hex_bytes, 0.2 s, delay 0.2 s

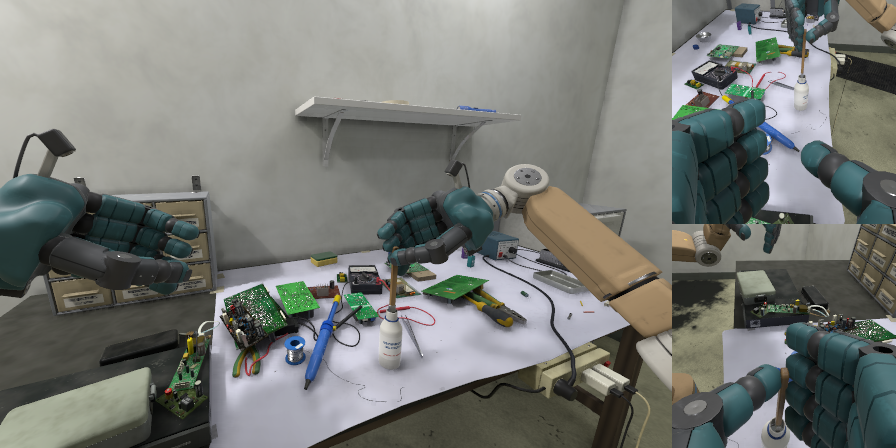R 122 168 489, -89 42 -16, -20 -5 98, 2, tips 0 -15 181, 43 12 183, 14 12 183, -14 12 183, -43 12 183. L -229 137 352, 78 44 44, 50 -1 -87, 30, tips 0 30 180, 43 -26 183, 14 -26 183, -14 -26 183, -43 -26 183. Head -22 13. Camera 406, 0 23 97, 100 0 0

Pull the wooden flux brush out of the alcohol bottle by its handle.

800800800800800800FFF800800800800800800800800800800800800800800800800800800800800800CED800800800800800800800800800800800800800800800800800
